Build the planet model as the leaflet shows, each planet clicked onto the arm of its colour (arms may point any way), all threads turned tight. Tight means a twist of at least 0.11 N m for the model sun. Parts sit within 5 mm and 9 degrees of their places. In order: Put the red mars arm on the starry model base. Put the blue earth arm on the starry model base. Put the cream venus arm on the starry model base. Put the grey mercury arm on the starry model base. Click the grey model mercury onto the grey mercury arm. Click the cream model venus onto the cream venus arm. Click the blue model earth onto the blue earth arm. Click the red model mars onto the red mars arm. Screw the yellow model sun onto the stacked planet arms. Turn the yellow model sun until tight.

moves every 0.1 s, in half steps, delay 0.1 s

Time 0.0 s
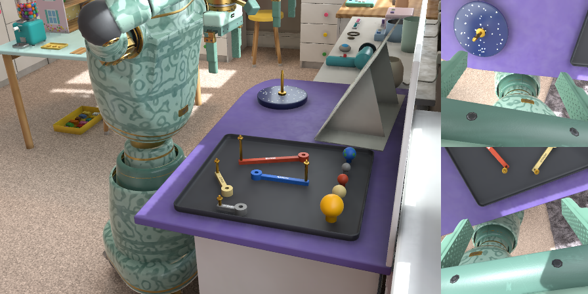C528 R496598541500600500455500411110e434562509 L541595623500600500455500411110e542550695

hold
B501498500
B502492498
B503484497
R496500496 L496498496 B505476495
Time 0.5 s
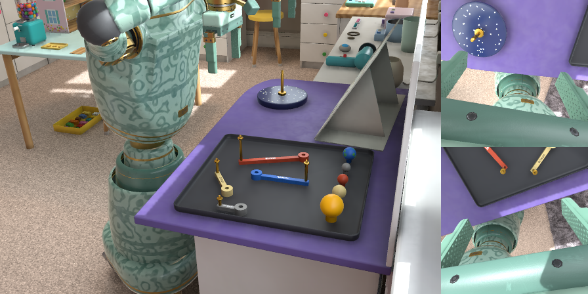C528 R496597539500600500454500411110e433562508 L541595621500600500455500411110e541550693

B508468494
B510460493
B511453491
B511447490
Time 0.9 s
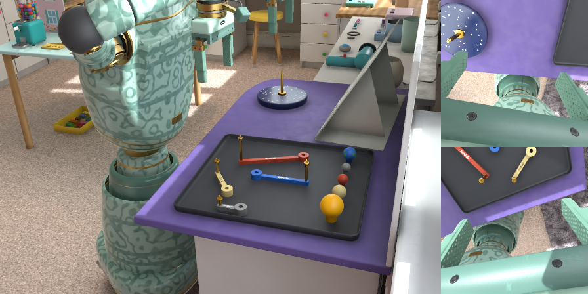C528 R489598520500600500452500412110e425562490 L535595601500600500453500412110e538550672

B513442489
B514438488
B515434487
B515431487
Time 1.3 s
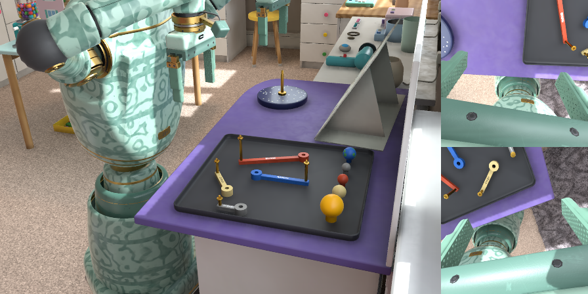C528 R479598496500600500450500414110e416562471 L528595575500600500450500413110e533550650

B516430486
B516429486
B515427486
B518416503
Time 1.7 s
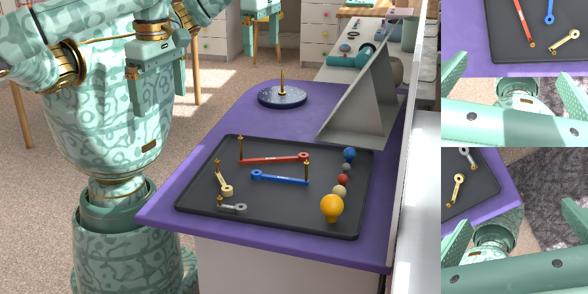C528 R464593475500600497444497417110e398563445 L519593551500600497444498417110e528550614

B514420491
B505427472
B496430462
B506446482
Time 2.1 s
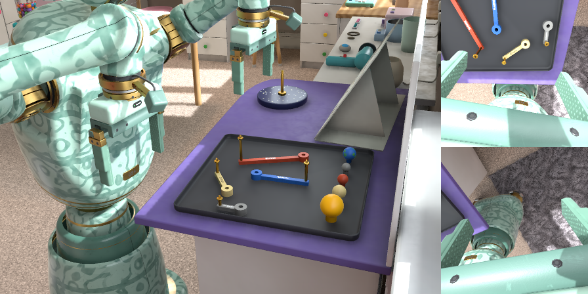C528 R456603427498600504443502418110e384566413 L511599503498600504444502417110e516550575

B509462483
B510478472
B509496459
B506514446
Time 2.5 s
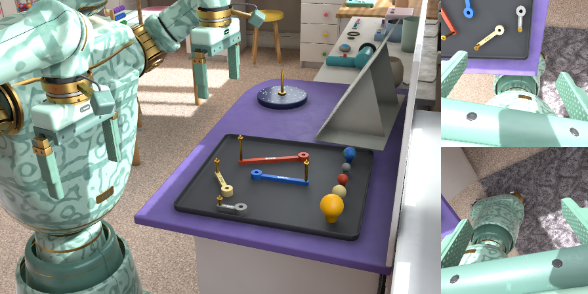C528 R437596412503600499447501415110e366565383 L488592490503600500447501415110e497545556

B504519457
B499506495
hold
hold
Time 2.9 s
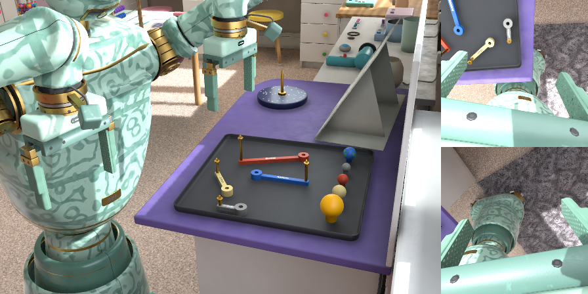C528 R439598410499600501438500421110e359565391 L498596482499600501439500421110e506546549

hold
hold
hold
hold
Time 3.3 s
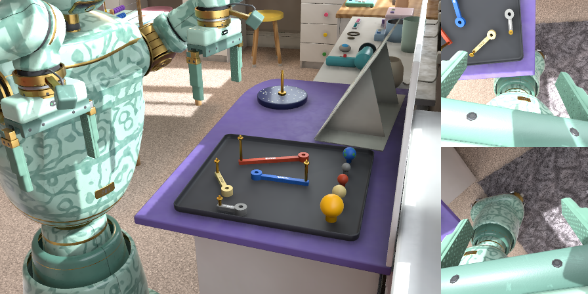C528 R436598410499600500440500420110e359565389 L494596483499600501440500420110e503547548

hold
hold
hold
hold
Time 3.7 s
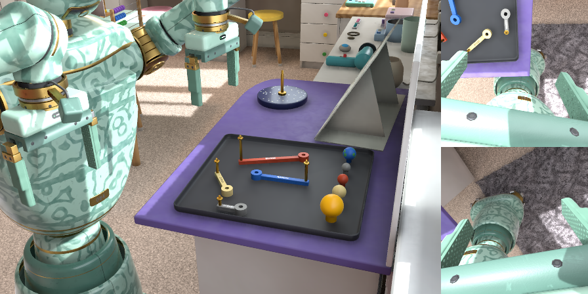C528 R435596409500600500441500419110e361565385 L492594483501600500441500419110e501546549

R502504500 L514512516500494500460 B500496504
L519514534500490500460
L530522541500484498460
L549534549500482500470
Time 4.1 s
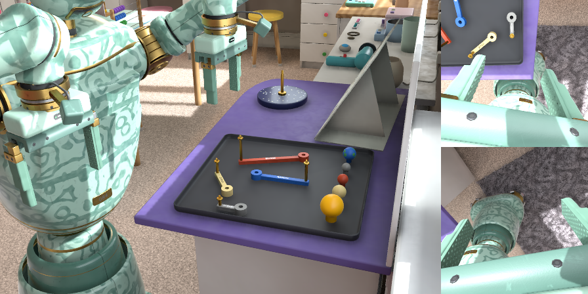C528 R436597410500600500441500419110e360565387 L497597488500600500445501416056e504548552

L562540561500480500500
L562540567500480500500
L561538571500480500500
L565542571500480500500
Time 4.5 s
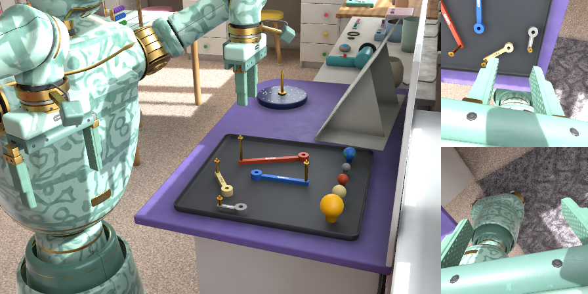C528 R436597409500600500441500419110e360565386 L511607504500600500460500408040e507558572

L565542569500480500500
L563542569500480498500
L563542569500480498500
L564542567502480500500
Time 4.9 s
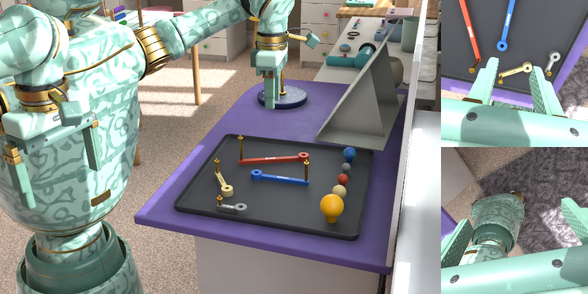C528 R436597409500600500441500419110e360565386 L524616517500600500472500404040e507566583

L564544567502480500500
L562548567500480500500
L558552564500480498500
L554558562500480498500
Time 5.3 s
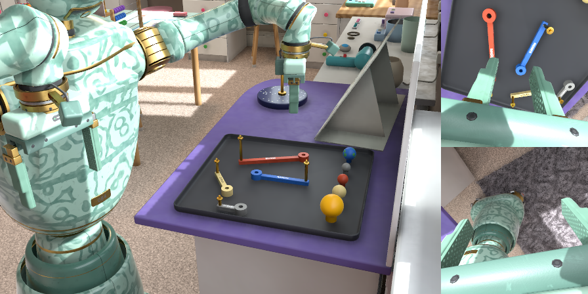C528 R436597410500600500441500419110e360565386 L538626532499600500487500401040e505576595

L543560549500480500500
L531558535500480500500
L516550518500484498500
L505538507500488498500
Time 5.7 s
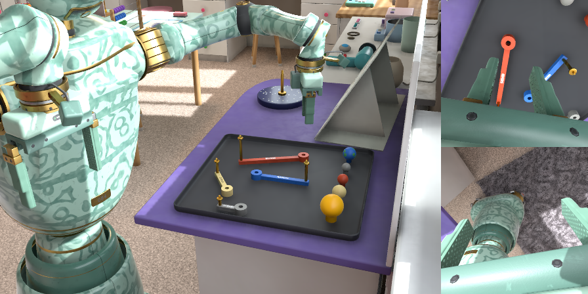C528 R436597410500600500441500419110e360565386 L547640543499600500502500400040e502584601

L496518498
L494504497500498500500
hold
hold
hold
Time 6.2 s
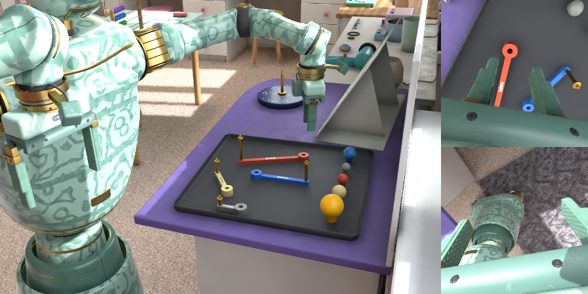C528 R436597410500600500441500419110e360565386 L548643543500600500505500400040e502585602

hold
L490498495
hold
L490496495
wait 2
